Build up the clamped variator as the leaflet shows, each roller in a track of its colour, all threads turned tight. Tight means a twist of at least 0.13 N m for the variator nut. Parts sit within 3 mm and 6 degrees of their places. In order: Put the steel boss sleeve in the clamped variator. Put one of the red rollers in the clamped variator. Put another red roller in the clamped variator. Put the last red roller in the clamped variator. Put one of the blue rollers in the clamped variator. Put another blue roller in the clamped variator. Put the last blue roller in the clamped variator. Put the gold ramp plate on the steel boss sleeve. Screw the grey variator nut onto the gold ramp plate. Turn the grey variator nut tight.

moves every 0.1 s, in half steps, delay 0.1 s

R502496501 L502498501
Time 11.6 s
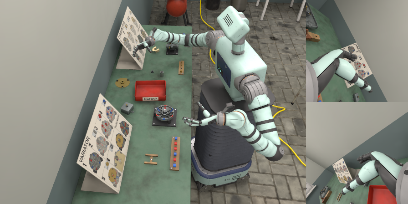C547 R477756588509501400401514492081t513490603i518589604m503590605e555788664 L537739454425485564566474571081t513510603i518411604m503411605e638791433

Rm500499500
Ri498500500m500484499
Ri496500500m500463488
Ri496500500m501452468
Ri497500500m502463463
Rm502483472
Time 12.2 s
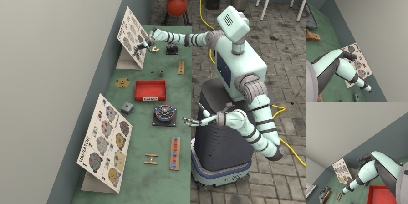C547 R477756588509501400401514492065t513490603i514589604m504546586e554788665 L537739454425485564566474571081t513510603i518411604m503411605e638791433

hold
Rm500498494
Rm500499495
R504498502498500499500
R505496503494500495500
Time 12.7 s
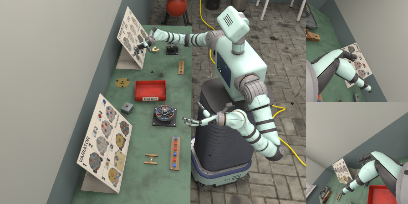C547 R477756588509500400401515492061t513489603i513589604m505536563e554788665 L537739454425485564566474571081t513510603i518411604m503411605e638791433

R507494503488500488500e506500505
R508494506480500477500e511496510
R512492512472502466500e517500511
R514490518465502458500e523500511
R513492520456500448500e526498515
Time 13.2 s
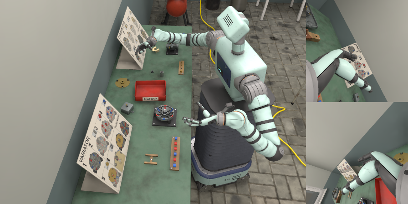C547 R479755591505480402407534488061t513489603i513589604m505536562e557788666 L537739454425485564566474571081t513510603i518411604m503411605e638791433

R513492524450500438500e530496517
R512494530443500430500e535498519
R510496534436500422500e540496519
R508502537430500415500e541492520
R507508541425500408500e545488522
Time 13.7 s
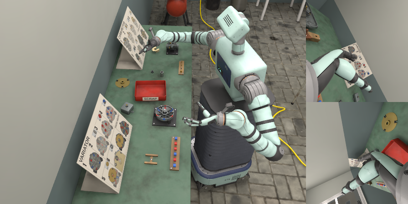C547 R480752599475437426445572457061t513489603i513589604m505536562e567787671 L537739454425485564566474571081t513510603i518411604m503411605e638791433

R508518544420500403500e545486522
R508528544416498399500e548484521
R509536542411498395500
R514542540408500393500
R519550534404504391500
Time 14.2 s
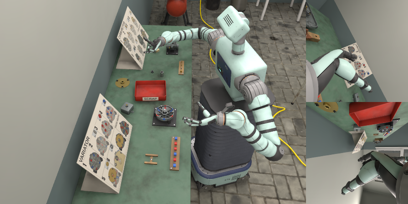C547 R480761613414455477507535407061t513489603i513589604m505536562e580782678 L537739454425485564566474571081t513510603i518411604m503411605e638791433

R524554529401506392500
R530556526400508394500
R535556519400512398500
R540554515403516402500
R543550512406520405500e533466509
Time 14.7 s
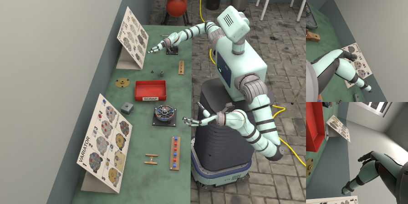C547 R488780621410542487484441421061t513489603i513589604m505536562e592773682 L537739454425485564566474571081t513510603i518411604m503411605e638791433

R543546508410526410500e529464510
R541542507416530417500e522462509
R541536507421530424500
R540532504429532430500
R536530504439532437500e515470505
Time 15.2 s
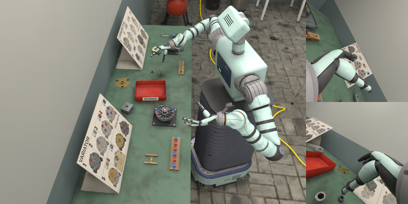C547 R501794622454575452418444491061t513489603i513589604m505536562e600764685 L537739454425485564566474571081t513510603i518411604m503411605e637791433

R531524504447530445500e509470504
R527520504456528454500e505476503
R523516502465524463500
R519512502474518472500
R514508503483514481500
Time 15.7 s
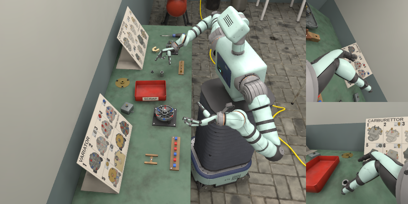C547 R509801622471565430405491531061t513489603i513589604m505536562e603758685 L537739454425485564566474571081t513510603i518411604m503411605e637791433

R509502500492508489500
R504498500497502496500
hold
hold
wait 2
R502496501
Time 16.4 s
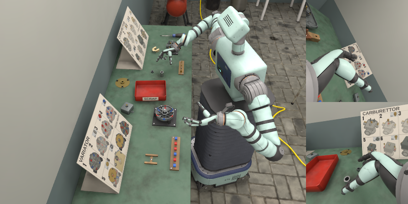C547 R510802622472563427407500536061t513489603i513589604m505536562e604757685 L537739454425485564566474571081t513510603i518411604m503411605e637791433

R502494501
hold
hold
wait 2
Re509522495
Re519548489
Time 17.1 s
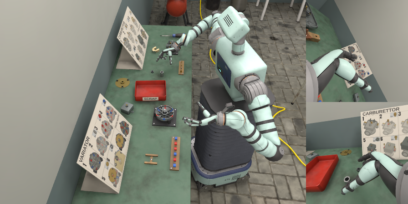C547 R510801622472563427407500536061t513489603i513589604m505536562e604757685 L537739454425485564566474571081t513510603i518411604m503411605e637791433

Re521560484
R499510493t500505501i500495501e515564483
R494530479t500511501i500490501e495564482
R491544473501500498500t500512501i500488501e485564480
R489548472t500513500i500487500e484560479
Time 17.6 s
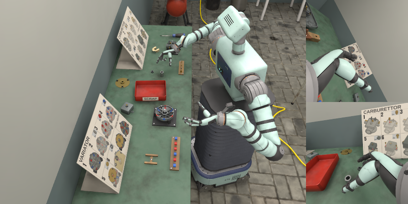C547 R510805620472563427406499535053t513494604i513584605m505536562e607773681 L538739454425485564566474571081t513510603i518411604m503411605e638791433

R490540475t500512500i500487500
R494532481t500512500i500487500
R497518488t500513500i500488500
R501506494t500511500i500488500
Rt500509500i500488500
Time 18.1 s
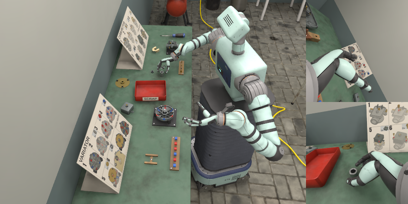C547 R507816614473563427407500535025t513513605i513564605m505536562e604785676 L537739454425485564566474571081t513510603i518411604m503411605e637791433

Rt500509500i500489500
Rt500510500i500494500
Rt500504500i500498500
Rt500504499i501494498
Rt501508497i502488496m500500498
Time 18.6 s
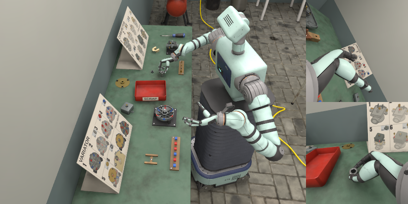C547 R507816614473563427407500535011t513522605i513555606m505536562e604786676 L537739454425485564566474571081t513510603i518411604m503411605e637791433

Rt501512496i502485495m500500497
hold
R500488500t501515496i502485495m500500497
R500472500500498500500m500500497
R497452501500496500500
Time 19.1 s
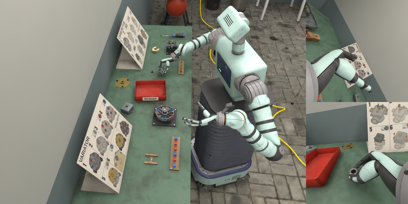C547 R507815614473563427407500536010t513521605i513552605m505536559e604785676 L537739454425485564566474571081t513510603i518411604m503411605e637791433

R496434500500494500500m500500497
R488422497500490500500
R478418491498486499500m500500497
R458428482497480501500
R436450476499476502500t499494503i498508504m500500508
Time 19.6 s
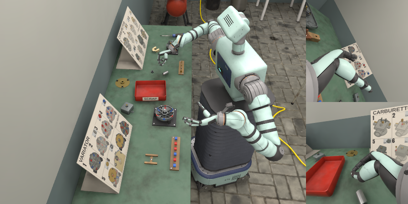C547 R504797613479563425404501528000t513532602i515541602m506536555e595769684 L538739454425485564566474571081t513510603i518411604m503411605e637791433

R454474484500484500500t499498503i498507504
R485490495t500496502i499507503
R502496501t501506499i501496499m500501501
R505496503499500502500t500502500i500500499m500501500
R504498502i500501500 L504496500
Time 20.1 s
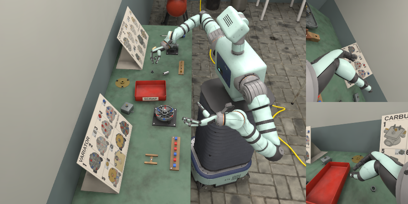C547 R495791609488563423401501516000t513529605i514548605m506536562e581756685 L537739454425485564566474571081t513510603i518411604m503411605e638791433

Ri499503501
Rt500498500i500503501
R506500501505492507500t500493500i499507500
R512504503510480516500t500487500i499512500
R515506505513474520500t500483500i499517500
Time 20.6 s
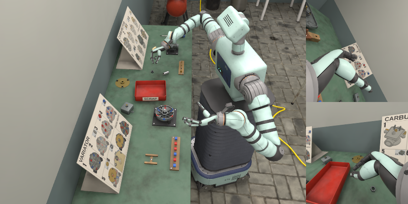C547 R495791609488564424401498514002t513529605i513550606m506537562e581756685 L537739454425485564566474571081t513510603i518411604m503411605e638791433

R515508505515472520500t500481500i500518500e491440500
R513508506516474521500t500482500i500518500e502482501
R513508506516474521500e519548502
R515510505515472520500e530588499
R516508503514472522500e528588493
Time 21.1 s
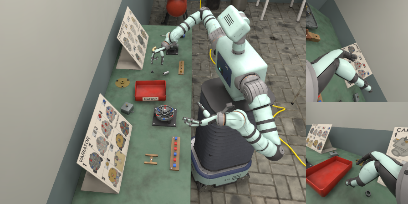C547 R499795611493572431403479487038t513505605i513575606m506537562e583751686 L537739454425485564566474571081t513510603i518411604m503411605e638791434

R517506502514472522500e520572490
R516508503516472521500e514558489
R513506504516472521500e512546490
R513508504515472520500e505538489
R516508503515472520500
